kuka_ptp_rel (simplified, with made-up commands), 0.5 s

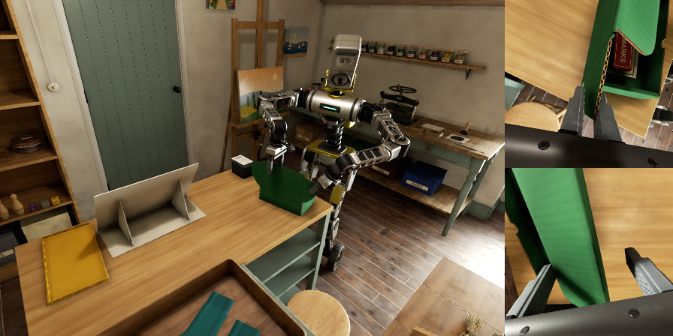R joints 93 12 -96 63 96 -87 -41, 542 -54 202, 0 0 -100, 100 3 0, 86. L joints 78 39 -83 69 112 -71 -64, 548 151 167, 0 -55 -84, -100 -3 2, 12. Torso joints 457. Base. Camera 1560 548 845, -71 -51 -48, -60 80 4

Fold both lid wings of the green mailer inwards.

R: PTP_REL {A1 5.65, A2 6.40, A3 3.55, A4 5.21, A5 5.33, A6 -3.84, A7 -0.70}
R: GRIP(86.0)
L: PTP_REL {A1 0.08, A2 -0.17, A3 -0.06, A4 -0.02, A5 -0.09, A6 0.00, A7 0.19}
